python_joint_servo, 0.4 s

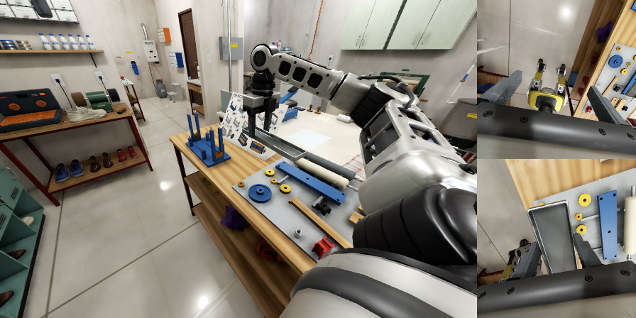R joints 108 68 -91 85 95 -106 21, 441 -427 266, 0 0 -100, -6 -100 0, 56. L joints 149 -5 -124 41 -25 115 -138, 403 15 532, 0 0 -100, 0 -100 0, 110. Torso joints 459. Base. Head -40 34. Camera 107 -57 491, 63 -53 -56, -64 -77 0
right.servo_j([1.886, 1.194, -1.591, 1.489, 1.666, -1.853, 0.370])
right.gripper.move(0.056)
left.servo_j([2.609, -0.090, -2.165, 0.710, -0.429, 2.006, -2.408])
left.gripper.move(0.110)
torso.move(0.459)
base.move(0.000, 0.000, 0.000)
head.move(-0.698, 0.600)

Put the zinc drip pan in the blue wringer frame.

right.servo_j([1.885, 1.190, -1.592, 1.482, 1.666, -1.854, 0.368])
right.gripper.move(0.052)
left.servo_j([2.605, -0.092, -2.167, 0.703, -0.431, 2.008, -2.411])
base.move(0.042, 0.000, 0.000)
